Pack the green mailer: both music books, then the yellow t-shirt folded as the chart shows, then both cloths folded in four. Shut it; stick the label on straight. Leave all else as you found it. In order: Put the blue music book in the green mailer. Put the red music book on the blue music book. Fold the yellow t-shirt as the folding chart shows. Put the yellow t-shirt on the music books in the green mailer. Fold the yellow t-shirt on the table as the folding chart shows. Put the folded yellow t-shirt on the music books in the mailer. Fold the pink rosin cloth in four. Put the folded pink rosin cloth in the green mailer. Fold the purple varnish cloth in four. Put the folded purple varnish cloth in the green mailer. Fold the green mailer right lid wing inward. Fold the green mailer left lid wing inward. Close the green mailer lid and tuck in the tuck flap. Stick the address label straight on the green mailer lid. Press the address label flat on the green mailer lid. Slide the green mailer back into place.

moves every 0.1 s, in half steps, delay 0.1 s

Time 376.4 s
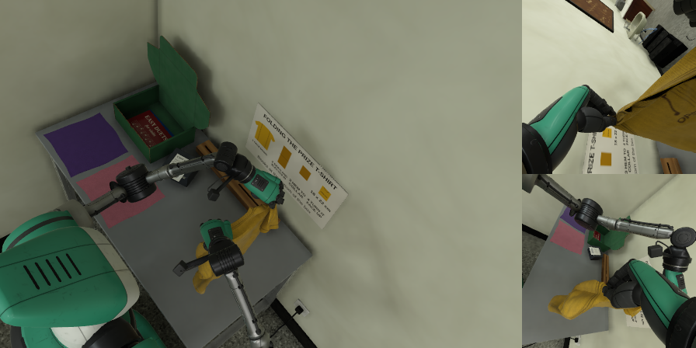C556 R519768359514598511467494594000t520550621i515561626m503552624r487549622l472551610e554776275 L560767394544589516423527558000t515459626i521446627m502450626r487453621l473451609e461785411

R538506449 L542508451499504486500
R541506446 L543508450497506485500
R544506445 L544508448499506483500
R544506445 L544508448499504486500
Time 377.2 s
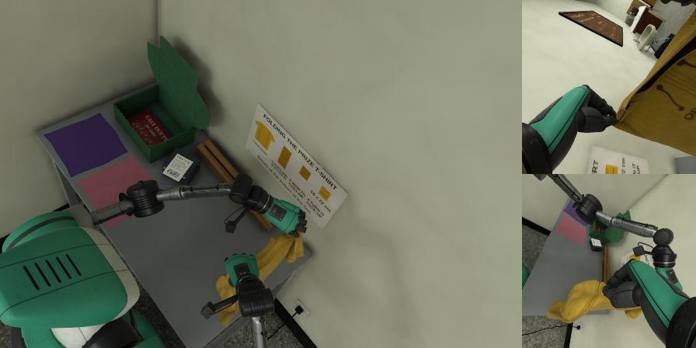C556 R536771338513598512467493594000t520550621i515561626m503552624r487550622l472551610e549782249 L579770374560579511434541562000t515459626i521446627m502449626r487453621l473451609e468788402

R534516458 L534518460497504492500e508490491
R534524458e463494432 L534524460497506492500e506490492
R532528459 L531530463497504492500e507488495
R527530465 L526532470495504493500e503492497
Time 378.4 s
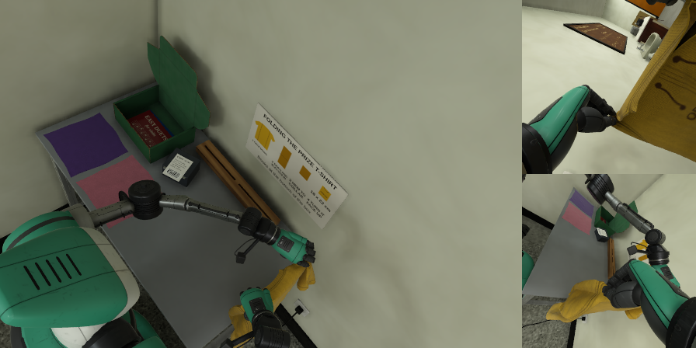C556 R547792325513598511467494594000t520550621i515561626m503552624r487550622l472551610e530774222 L589791362567574506440549563000t515459626i521446627m502449626r487453621l473451609e467792402

R484538518499500502500 L484538518499500504500
R474534533496502505500 L473534535498498509500
R461534548495500506500 L463532547497498513500
R452532559495500506500 L454532560497496516500
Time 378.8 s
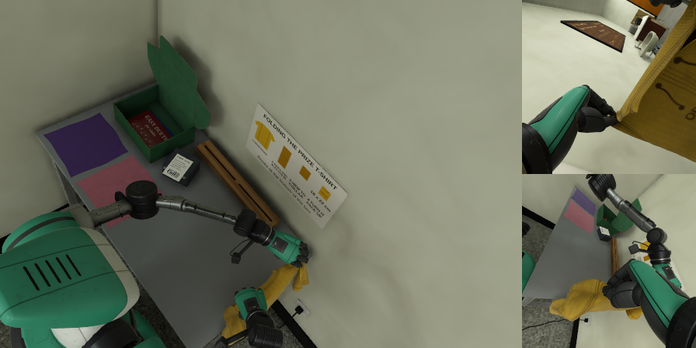C556 R543801330511599509467495594000t520550621i515561626m503552624r487550622l472551610e534778226 L585799367564577505438548562000t515459626i521446627m502449626r487453621l473451609e462796407

R447534565496500505500 L448532564497496516500e457506545
R447538562 L450536562497496516500e458512537
R449542559 L452540556500498516500e460520529
R450546555500500500500 L453546555500498516500
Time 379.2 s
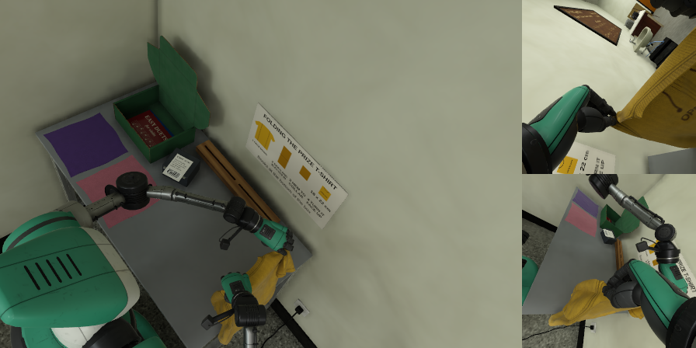C556 R532808342508599507467496594000t520550621i515561626m503552624r487550622l472551610e544790240 L575807379555583505431542559000t515459626i521446627m502449626r487453621l473451609e453799415

R452552554 L455552556500496516500
R453556555 L455556556503496515500
R454560558 L453558555503496515500
R451562558 L453560555501496514500i498524489
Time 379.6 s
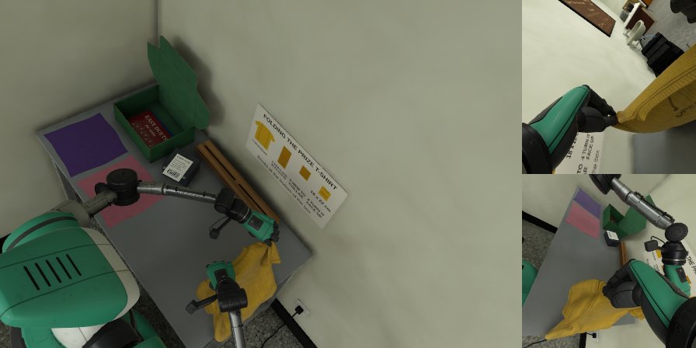C556 R522820354508599506467497594000t520550621i515561626m503552624r487550622l472551610e548799253 L565818391546588507426534558000t515459626i521446627m502449626r487453621l473451609e445803420

R451564558 L452562556501496514500
R451564558 L452560556502498513500
R451562558 L454558558501498511500
R451560558 L452558559499498510500
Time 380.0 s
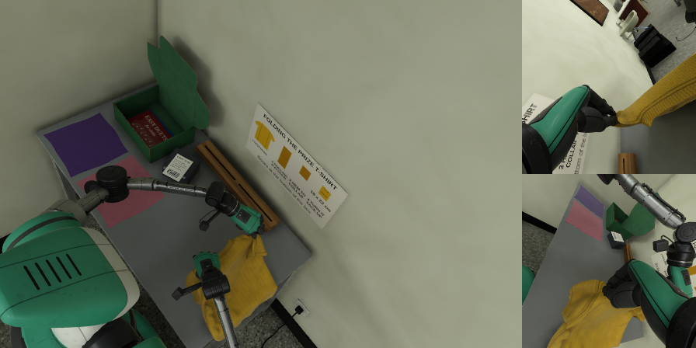C556 R512833365508599506467497594000t520550621i515561626m503551624r487549622l472551610e548810267 L555831402538592509422527557000t515459626i521446627m502449626r487453621l473451609e435807423

R451558558498500499500 L451558558499500507500e454510514
R449558559 L449558559499500507500
R448558561497502497500 L448556561499500507500
R447560562497502497500e475530576 L448556561499498507500
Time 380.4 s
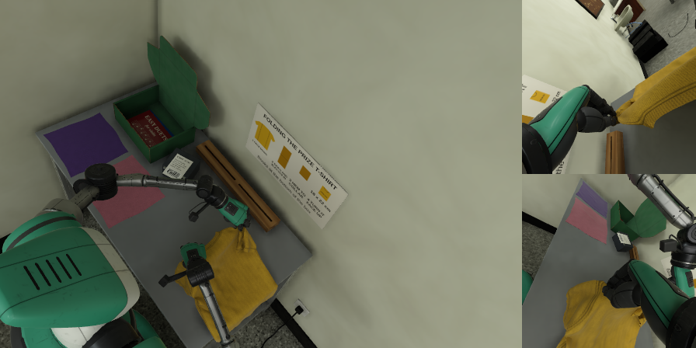C556 R502845377508600505467498594000t520550621i515561626m503551624r487549622l472551610e544818282 L544843414533594508420523556000t515459626i521446627m502449626r487453621l473451609e426810425

R447558562495502496500 L448556561498498506500
R450556562495500496500 L449554559498500506500
R449554559494500498500 L449552559498500506500
R451550558 L452548556
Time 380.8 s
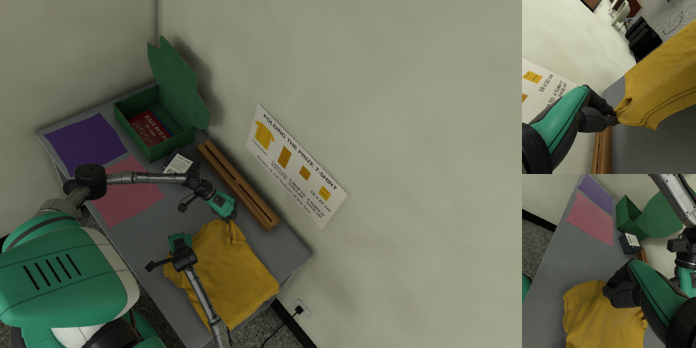C556 R490858391510599500468503595000t520550621i515561626m503551624r487549622l472551610e537823297 L532856428528596507419520555000t515459626i521446627m502449626r487453621l473451609e418812425

R452546556497502497500 L452544556
R454542558495502496500 L453542555
R454540558495500496500 L453540555500500503500
R452538559497500497500 L452538556
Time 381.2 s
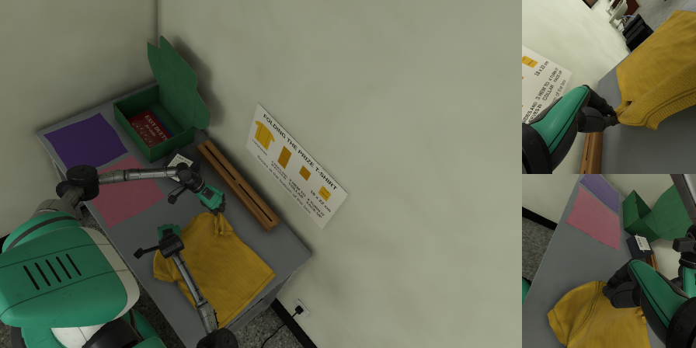C556 R481866401512599497469507595000t520550621i515561626m503551624r487549622l472551610e527826310 L523864439528596507419520555000t515459626i521446627m502449626r487453621l473451609e413815425

R451540558496500499500 L451538558e482502500
R454536558496502499500e451490563 L452536556e483502501
R455534556495502496500e458472564 L453534552e488504498
R460528550497500497500e464464561 L458530546e494506498
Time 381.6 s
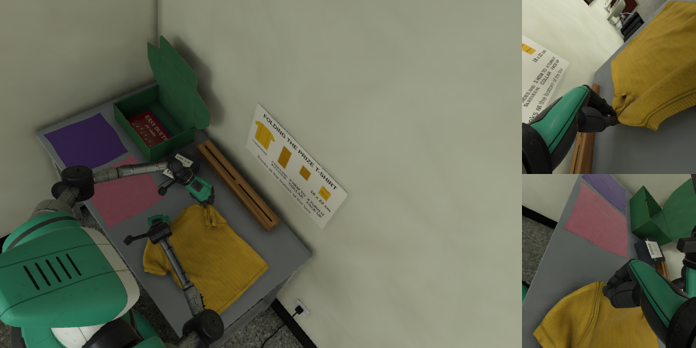C556 R471874413512599493469511594000t520550621i515561626m503551624r487549622l472551610e517824324 L513872450527596507419519555000t515459626i521446627m502449626r487453621l473451609e410816424

R465524544497500497500e464468551 L464524543e497504497
R474520533e466480537 L473520532e501504498
R482514524 L482514521e501502498
R492506512 L491506511
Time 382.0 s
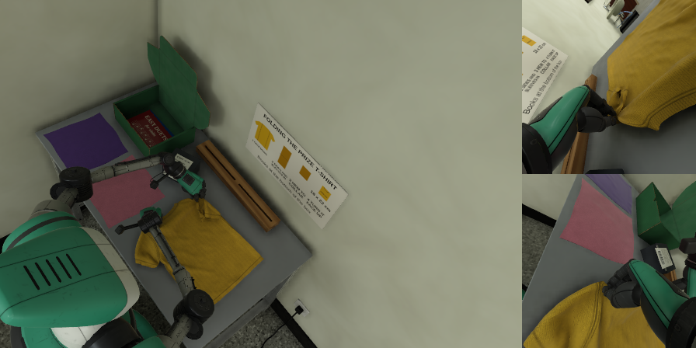C556 R464879421514598490469514594000t520550621i515561626m503551624r487549622l472551610e510820332 L506877458527596506419519555000t515459626i521446627m502449626r487453621l473451609e409816424

R497502503500500500500
L500498500
hold
hold
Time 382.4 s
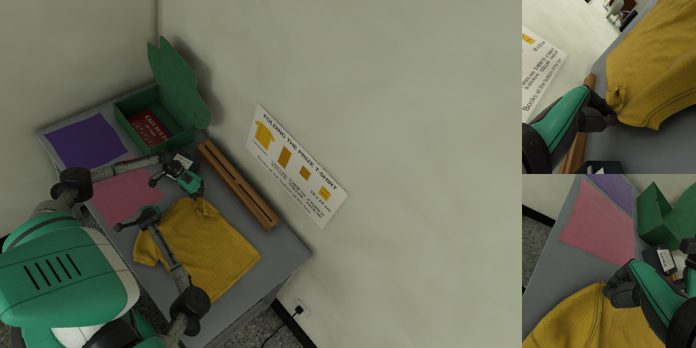C556 R463880422514599490469514594000t520550621i515561626m503551624r487549622l472551610e509820332 L505878459527596507419519555000t515459626i521446627m502449626r487453621l473451609e409816424

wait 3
R500506500502500501500 L500506500500500503500
R500514500504500501500i504477491 L501512498500500506500
R501520498504500501500t498513493i504480492m501497498r500502500l500502500 L503516500499498507500t503472487i498518492m502507496r500497500l499498500
R501518498504500501500t496498500i505488496m500502500r500506500l500505500 L503514500499498507500t501487495i499509496m502502498r500496500l500496500
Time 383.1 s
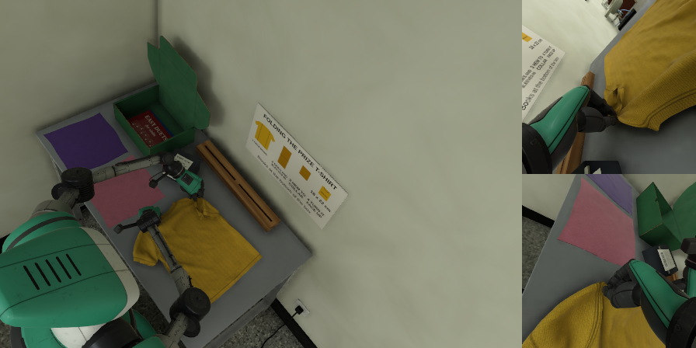C556 R463882422513599492469512594000t520550621i515561626m503551624r487550622l472552610e509821331 L506880459524597507418517554000t515459625i521446627m502449626r487453621l473451609e411817424

R500512500t495486504i505497499m500507502r501507500l500507500 L501508498t500504499i500498499m501494500r500490500l500490500
Rt493486504m500506502r500507500 Lt500500499i500502499m501499500r500496500l500496500
Rt493482503i502503499m501510501r500508500l500506500 Lt500506499i500497499m501494500r500493500l500495500
R497498500t497492501i501502500m501503500r500504500 Lt500503499i500500498m501498499r500498500
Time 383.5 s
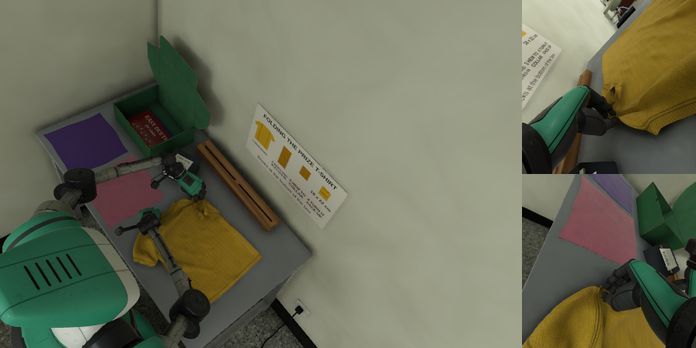C556 R463884422513599493469511594008t515535625i521558625m504559625r487558622l472559609e509822331 L506881459522597506417515554002t515461625i521445626m504445626r487445621l472444609e412817424

Rt500493500i501507500m500506500r500507500l500509500 L501498498t501509499i500493498m500492499r500493500l500494500
R499496502t501500499i500502500m500501500r500503500l500504500 Lt500502500i500497500m500498500r500497500l500496500
R499496502t501495500i500507500m500507500r500507500l500508500 L501496498t500506500i500493501m500493500r500493500l500493500
R499492502502500501500t501499500i500502500m500502500r500502500l500502500 L501492498l500494500
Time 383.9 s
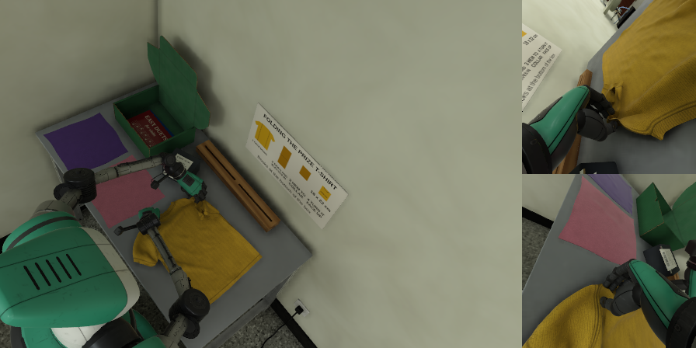C556 R463883422513599493469511594022t515528624i521565625m504565625r487566622l472568610e508821331 L506881459522597506417515554015t515468624i521438625m504438625r487438621l473437609e412817424

R501480498502502501500t500495500i500506500m500506500r500506500l500506500 L500482497500498503500t500509500i500491500m500491500r500491500l500491500
R504466495503504503500t500498500i500502500m500502500r500502500l500502500 L501470496500496506500t500503500i500497500m500498500r500497500l500497500
R506456490503508503500t500496500i500504500m500504500r500504500l500504500 L500456494500494506500t500506500i500494500m500495500r500494500l500494500
R509450487503510505500t500498500i500502500m500501500 L498452493500492506500t500502500i500498500m500498500r500497500l500497500
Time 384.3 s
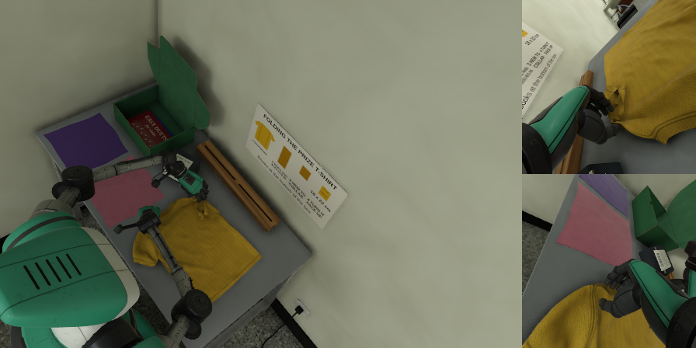C556 R463878422511599495472508596028t515525624i521568625m504569625r487569622l472571610e511821330 L506875458519598507416513552026t515474624i521433625m504433625r487432621l473431609e410814425

R509452487503510505500t500497500i500503500m500502500r500503500l500503500e532480493 L495454493498490506500t500504500i500496500m500496500r500496500l500496500
R510460485502510504500m500502500e537470497 L495460493498490506500m500497500l500497500
R514472480502510504500e533480492 L494470495497490503500r500498500l500498500
R519484477500510503500t500499500r500501500l500501500 L491480492497490503500t500502500i500499500
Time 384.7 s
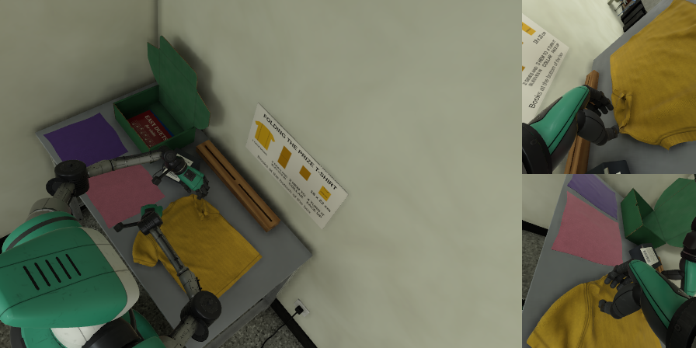C556 R466869418508600496478505597033t515523624i521571625m504571625r487572622l472574610e519817328 L505867457515599507412510546034t515477624i521429625m504429625r487428621l473426609e405811427

R529488469502512501500 L485484487497488503500
R537490460502514501500t500499500i500501500m500501500 L479486482497486503500i500499500m500499500l500499500
R544490448502514501500 L473488477496484505500
R552490442502514501500t500499500l500501500 L470488474495484503500i500499500r500499500
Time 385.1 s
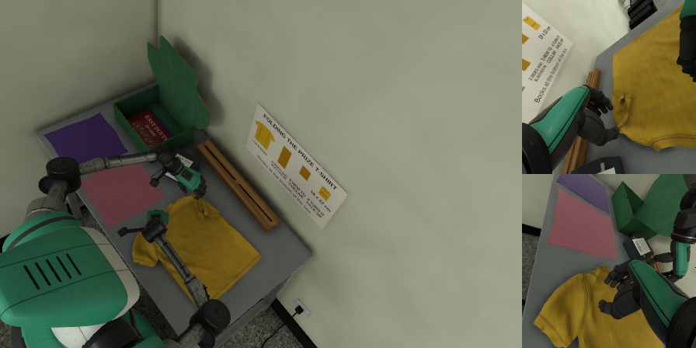C556 R473867411506600497488504599035t514522624i521572625m504572625r487573622l472574610e526818320 L500864453512599507407509536036t515478624i521428625m504428625r487428621l473425609e398808427

R559492434502516501500 L465490473497482503500e449472501
R564494428500516503500t501499500i500501500r500501500 L461490469497482503500l500499500
R569494422500518503500e550494417 L458488466496480505500
R574492419502518501500t500499500m500501500l500501500e548490410 L456490465495480503500t500501500i500499500m500499500
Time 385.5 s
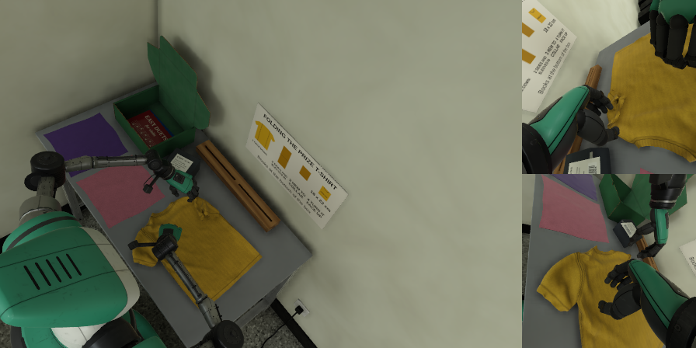C556 R486865396504600498500502600036t515521624i521573625m504572625r487573622l472575610e537819305 L492862447509599506403507523036t515479624i521427625m504427625r487427621l473425609e387802427

R577494416502518501500t500499500e543488403 L455490464496480502500
R577496413500518503500r500501500e536486396 L452492461496480505500r500499500
R578494414499518502500e531478393 L453490463496480505500
R578494414499516502500t500499500i500501500m500501500e522472390 L453492463496480505500t501501500l500499500
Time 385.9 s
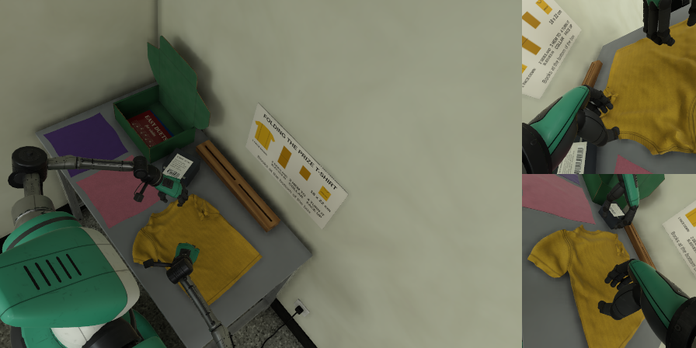C556 R502864379503600499513501599038t515520624i521573625m504573625r487574622l472576610e545816283 L483860439506600504401505509038t514479624i521427625m504427625r487426621l473424609e376794424

R578496414499516502500e515468390 L453494463497482503500
R576496417500516500500l500501500e507462393 L455494464497482503500i500499500m500499500r500499500
R572496422502516501500 L456494465496482505500
R566496425502514501500t500499500r500501500 L459494468496484505500t500501500l500499500
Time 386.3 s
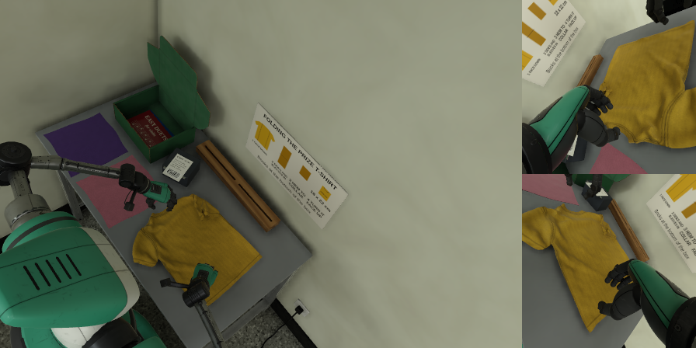C556 R518863362502600500524500597039t515520624i521574625m504574625r487574622l472576610e547808260 L473859432503600503400503495039t515480624i521426625m504426625r487425621l473424609e368786421

R561498431499514502500 L462496470497486503500
R556498437499512502500i500501500m500501500l500501500 L467496474497486503500m500499500
R550498448500510500500 L470498477497488503500
R542498454500508500500t500499500r500501500 L474498481499490502500t500501500i500499500r500499500l500499500
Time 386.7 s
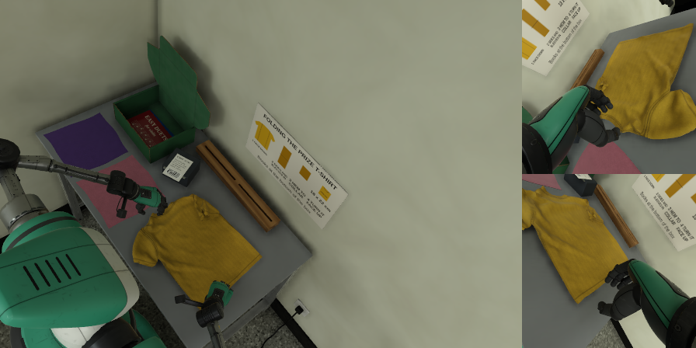C556 R530863349501600500532500595041t515519624i521575625m504575625r487575622l472577610e544800244 L466859426501600501401501485041t515481624i521426625m504425625r487425621l473423609e363780418

R531498466500506500500 L482498484499492502500
R524498475500506500500 L488498490
R513498488 L494498495499498502500
hold
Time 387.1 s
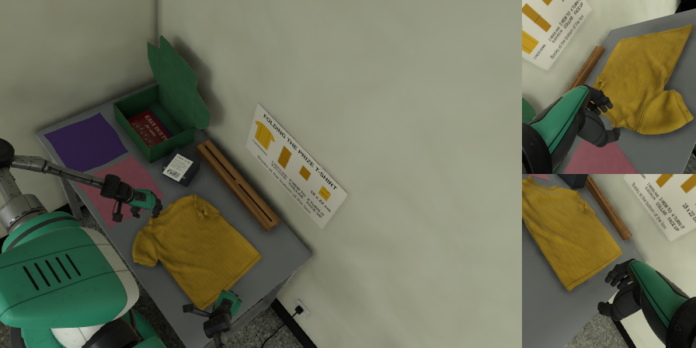C556 R535862344501600500536500593042t515518624i521575625m504575625r487576622l472577610e542796239 L463858423500600501402500481042t515481624i521425625m504425625r487424621l473422609e361777416

L500500500
R500500500
L498500499
R493506505500506503500 L499506489497500500500
R484512513502512504500 L497514476495498503500
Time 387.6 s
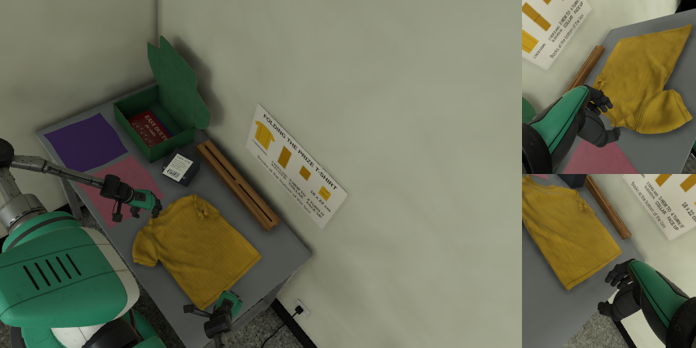C556 R535863344500600500537500593042t515518624i521575625m504575625r487576622l472577610e542797239 L463859422500600500402500481042t515481624i521425625m504425625r487424621l473422609e361777416

R475518520503518505500 L497524463492496506500
R469522524505522507500 L495530454492496506500t500501500i500499500m500499500r500499500
R465524525505524507500 L494534448491498508500
R465526525503524505500e505542541 L494534445491498508500l500499500
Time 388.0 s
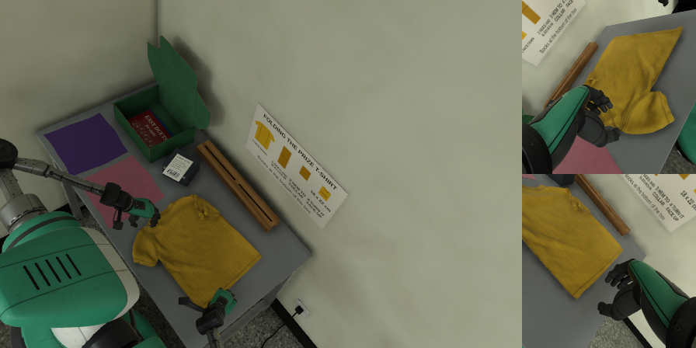C556 R529867349496600503551500586042t515518624i521575625m504575625r487576622l472577610e543804245 L462865414495600494402494479043t515482624i521424625m504424625r487424621l473422609e363780418

R469528524503524505500e503540539 L494534445492498506500
R473528522503522503500 L494534448495498503500
R477526515503518500500 L493532452
R482526511501514498500 L492532454
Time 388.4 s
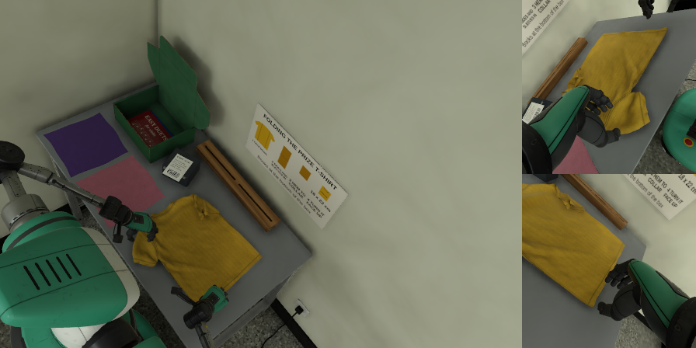C556 R523873353494600506564499577042t515518624i521575625m504575625r487576622l472577610e543812252 L461872403492599490403490478044t515482624i521424625m504424625r487423621l473421609e365786419

R486526507503512497500 L494530458
R489526507503512497500 L494530461
R493526505503508497500 L496526471
R495526503501504498500 L498524480
